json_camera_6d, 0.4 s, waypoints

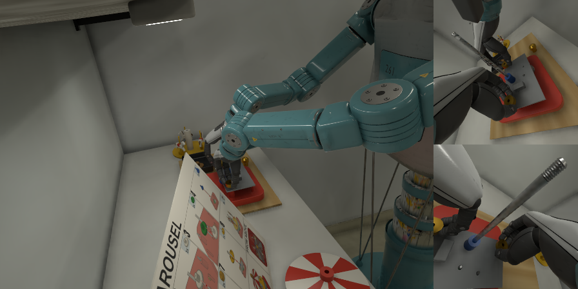R 11 55 931, 13 89 43, -97 3 24, 18, tips 15 30 124, 24 63 125, 6 63 125. L 37 104 820, 12 89 44, 51 32 -80, 18, tips 16 -30 124, 24 -63 125, 6 -62 125. Base. Camera 1338, -13 -89 -44
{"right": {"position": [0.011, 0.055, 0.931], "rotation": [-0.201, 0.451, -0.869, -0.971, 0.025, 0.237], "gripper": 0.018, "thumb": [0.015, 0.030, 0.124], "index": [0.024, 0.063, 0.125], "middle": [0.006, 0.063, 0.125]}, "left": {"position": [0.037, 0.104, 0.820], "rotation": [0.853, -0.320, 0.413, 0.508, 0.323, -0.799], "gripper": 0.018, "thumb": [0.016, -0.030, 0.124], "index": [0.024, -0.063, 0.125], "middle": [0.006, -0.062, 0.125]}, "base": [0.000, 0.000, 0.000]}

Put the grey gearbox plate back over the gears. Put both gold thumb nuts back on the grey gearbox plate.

{"right": {"position": [0.011, 0.055, 0.932], "rotation": [-0.015, 0.446, -0.895, -0.991, 0.112, 0.073], "gripper": 0.020, "thumb": [0.015, 0.029, 0.124], "index": [0.024, 0.065, 0.125], "middle": [0.006, 0.065, 0.125]}, "left": {"position": [0.039, 0.104, 0.820], "rotation": [0.746, -0.374, 0.551, 0.653, 0.251, -0.714], "gripper": 0.020, "thumb": [0.016, -0.028, 0.124], "index": [0.024, -0.065, 0.125], "middle": [0.006, -0.064, 0.125]}, "base": [0.000, 0.000, 0.000]}
